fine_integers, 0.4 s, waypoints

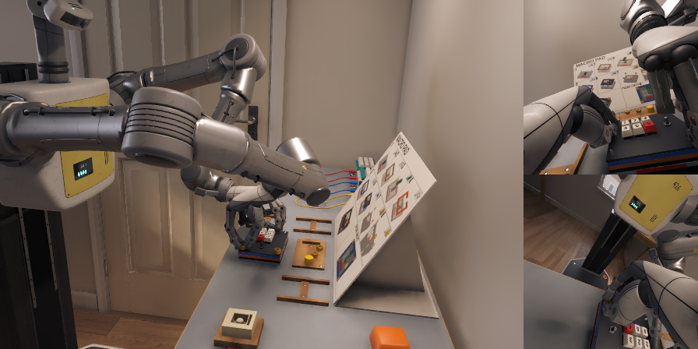R 527 -67 45, 0 -1 -100, -97 25 0, 5, tips 17 42 133, 26 63 135, 7 64 135, -11 45 63. L 576 47 36, 57 -29 -77, -82 -21 -53, 0, tips 19 -52 129, 25 -62 135, 7 -64 135, -11 -45 64. Base. Camera 708 -916 481, -16 94 -30, 98 18 2
52740,-6748,4508,19200,-24768,112,533,1725,4186,13265,2611,6276,13519,681,6403,13498,-1074,4460,6303,57564,4731,3565,-21034,18603,-9806,0,1925,-5231,12943,2525,-6221,13525,748,-6427,13493,-1067,-4470,6439,0,0,0

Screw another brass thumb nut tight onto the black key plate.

52748,-6904,4416,7603,-30426,-39,0,1723,5877,12668,2357,5204,13118,636,5427,13082,-1076,4623,6019,57536,4601,2822,-21154,18711,-9679,0,1673,-4380,13265,2466,-5925,13431,701,-5991,13410,-1068,-4472,6430,2,4,-1
